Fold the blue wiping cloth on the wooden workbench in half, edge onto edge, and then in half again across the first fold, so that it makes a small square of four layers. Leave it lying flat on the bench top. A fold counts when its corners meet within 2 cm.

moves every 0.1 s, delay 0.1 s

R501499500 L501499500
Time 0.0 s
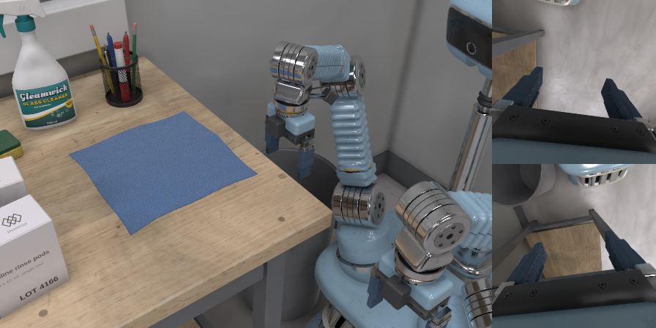C539 R522675472500600500558500419094e558656531 L560678374500600500559500419094e626656400

R501496500 L501496500
R501490500e500492500 L501490500e500492500
R500483501e500483500 L501483501e500483500
R501476501e500478500 L501476501e499478500
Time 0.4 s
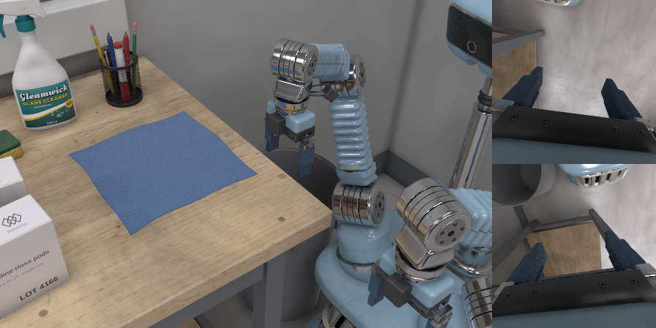C539 R522672472500600500558500419094e557655531 L560676374500600500558500419094e626655400

R501473500e498478498 L500472501e497479500
R501473500e498478498 L500472500e497478500
R500474501e499477499 L500475500e498478500
R501475501e500477499 L501476500e499478500
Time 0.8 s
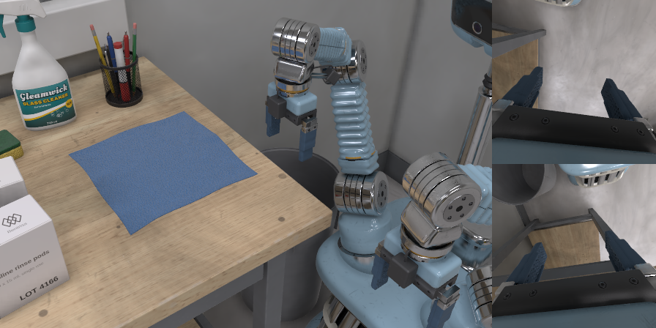C539 R522662472500600500558500419094e557646530 L560665374500600500559500419094e625646400

R501477500e500478500 L501477501e500478500
R501478500e500478500 L501478501e500478500
R500478501e500478500 L501478501e500478500
R501480501e501478502 L501480500e502478500
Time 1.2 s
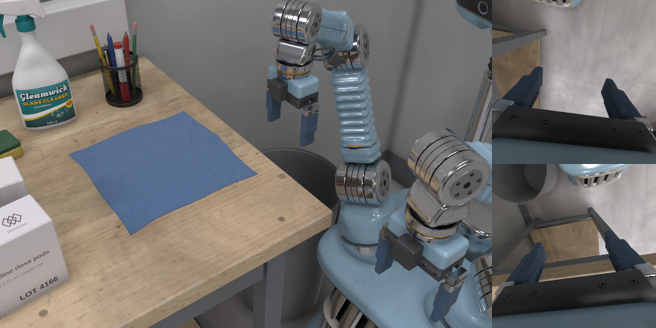C539 R522653472500600500558500419094e557637530 L560656374500600500559500419094e625637400

R501488500e502483503 L501488500e504482500
R501495500
hold
hold
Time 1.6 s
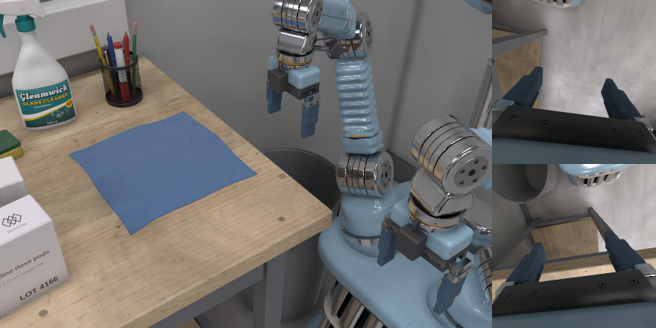C539 R522649472500600500558500419094e558630531 L560653374500600500559500419094e626630400

hold
hold
R495497506499500501500 L489495516499500501500
R488496512499500502494 L478492531499500502494
R483496516498500502500 L471491540498500502500
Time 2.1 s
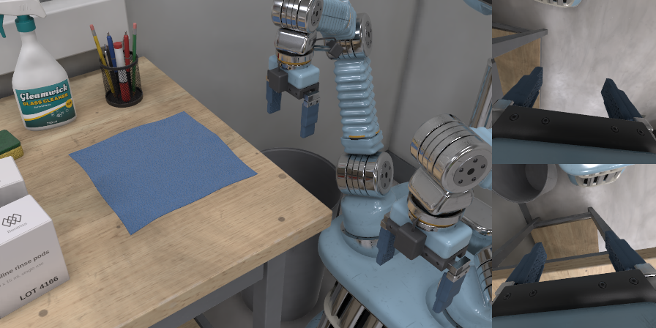C539 R521649472500600500558500419094e558630531 L559652376499600500559500419094e625630401

R482496514498500503494 L470492540498500503496
R480495513497500505500 L469492541497500504500
R478495512496500506496 L468492542496500506496
R476495512496500506500 L467492542496500507500
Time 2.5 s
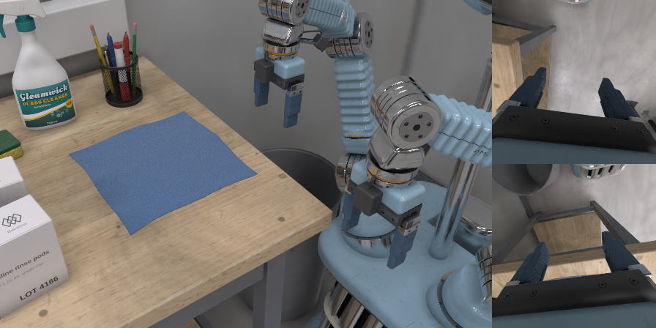C539 R513648478495600497558500419084e559631533 L546649392496600497559500419084e617630405

R474495511496500507496 L466493542496500507496
R473495509495500508500 L466494541495500507500
R472496509494500508492 L466494542494500508492
R471496508494500509500 L466495542494500509500
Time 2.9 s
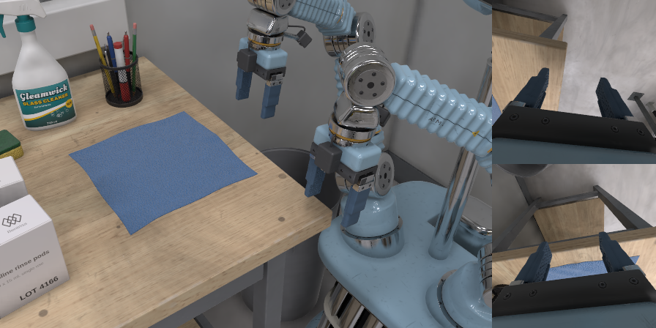C539 R503647482486599490558500419076e559631535 L532647409487599490559500419076e608631413

R471496507494500509492 L466496542494500509492
R469497506493500510500 L466497540493500510500
R468497504492500511488 L466497540492500511488
R467497502491500512500 L467497537492500513500
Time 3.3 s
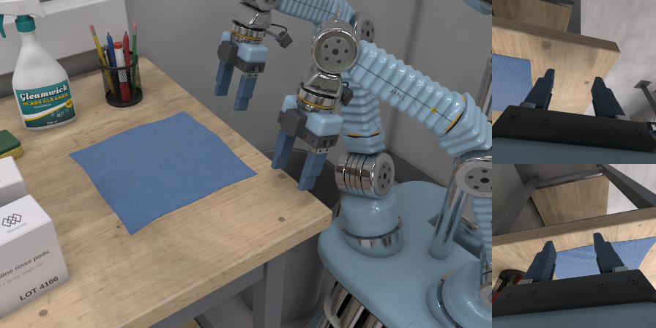C539 R490646485475595481559500419060e560631537 L517646427475595481559499419060e598634425

R466496500491500513492 L468497535491500513492
R468496499491500513500 L472497531491500513500
R472496498492499512500 L475497527492500512500
R484497499495500508500 L486497516
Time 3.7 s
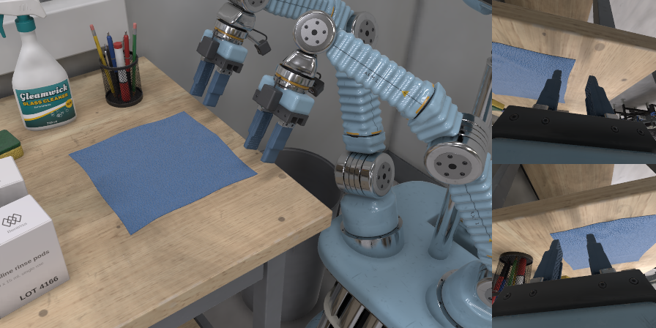C539 R476645486459586470559500419040e561632538 L504645442459586469559500420040e591638437

R494498499 L495497505498500503500
hold
R502498499 L502498499
hold
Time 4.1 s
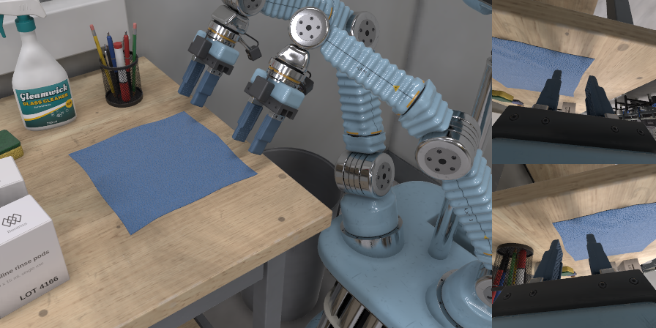C539 R471645486454582466559500419040e561632539 L500645446454582466560500420040e590639440

R499503499 L499504499
R494512498 L495513497
R492517497 L493518496
R495517497 L495518497
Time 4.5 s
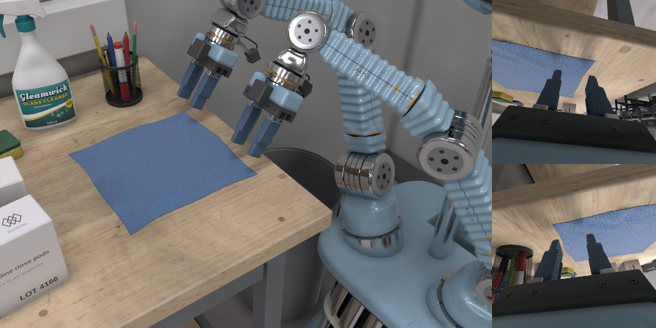C539 R470647485454582467559500419040e561632539 L499647445454582466559500420040e591638439

R498514498 L498514498
R500510499 L500510499
R501506499500500500493 L500506499500501500493
R502502499 L500503500
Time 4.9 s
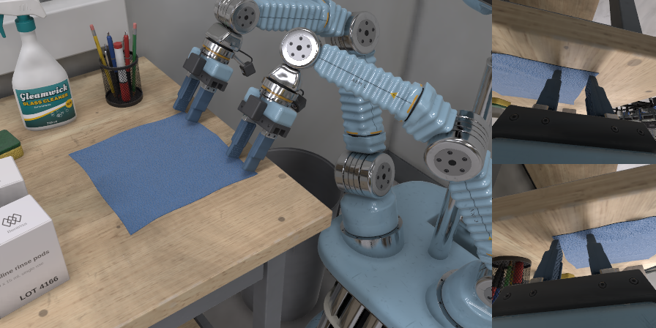C539 R468654485454582466559500419040e562632540 L497654444454582465560500420040e592637437

R502501498500500500490 L500502501500500500490
R502501498500500500490 L499502501500500500490
R502501498500500500490 L499502502500500499490
R502501498500500499493 L499502501500500499493
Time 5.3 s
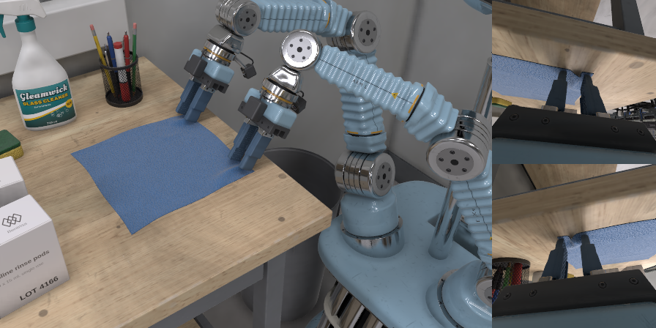C539 R468654484453581466559500419024e562632540 L497654445453581466559500419024e593637437

R502501497501500499490 L499502501500500499490
L499502502
R502501497500500500495 L499502502500500500494
R502501497500500500495 L499502502500500500494
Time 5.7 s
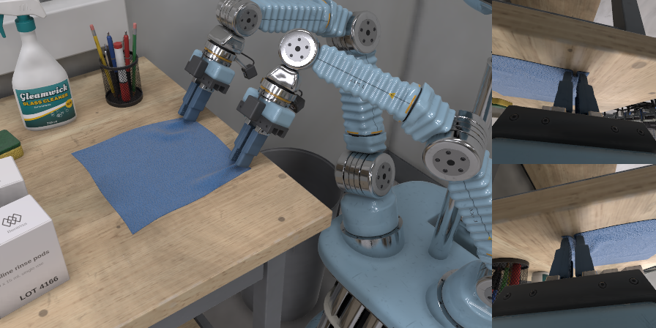C539 R469654483453582466559500419011e562632540 L496654445453582466559500419011e591638438

R502501498
L500502501
L500502501
hold
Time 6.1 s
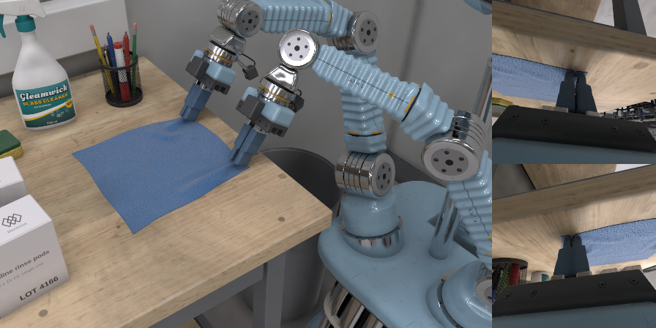C539 R469654483453581466559500419003e562632540 L496654446453581466559500419007e591638438

hold
R502495498 L500496501
R502490498 L499490502
R502485498 L499485501
R503484499 L501484501500500501500
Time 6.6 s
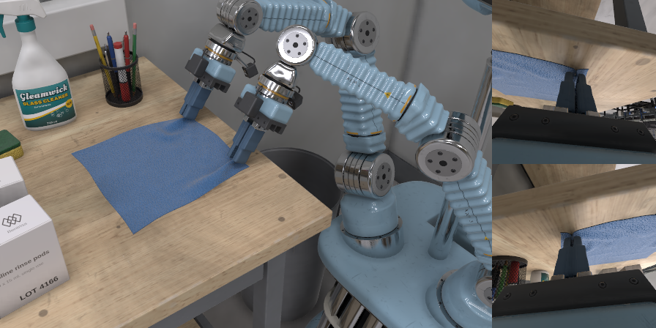C539 R469652482453582466559500419003e562632540 L495652446453582466559500419007e590639439

R502489499 L502489501
hold
L501498500
hold
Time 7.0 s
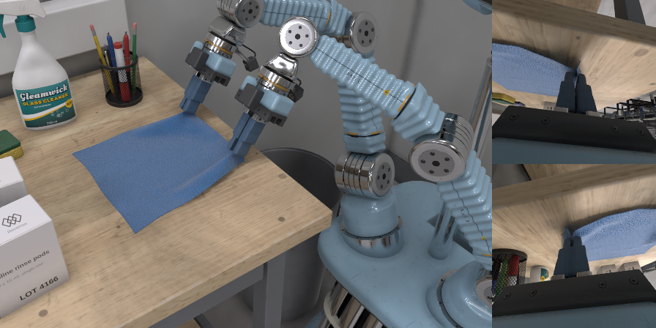C539 R469649482453582466559500419003e561632539 L495649447453581466559500419007e587641441

R502498500
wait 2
R502497500 L502498499
R502496500 L503497499
hold
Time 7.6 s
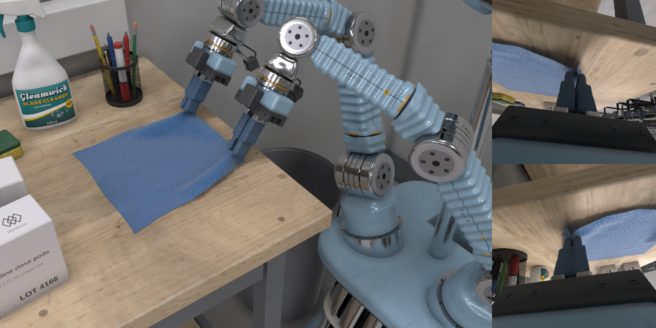C539 R470649482453582466559500419003e561632539 L495649447453581466559500419007e587641441

hold
L501499500
hold
R503496499 L503496499
R510486496 L509486497499500501500
R517474494 L517474494497500503500
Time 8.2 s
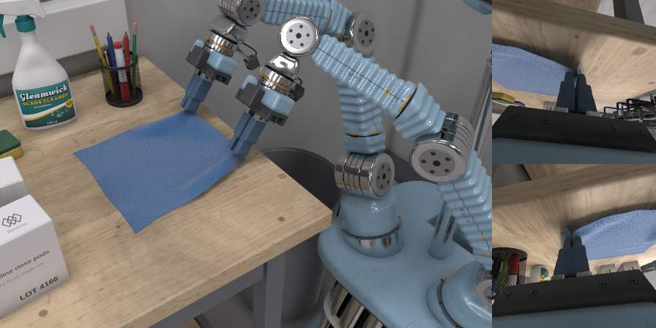C539 R470648482453582466559500419003e561632539 L496648446453581466559500419007e588641441

R522466492 L522465492496500505500
R524461491 L524461492496500506500
R524457491 L525456492495500508500
R525453491 L526452491493500509500
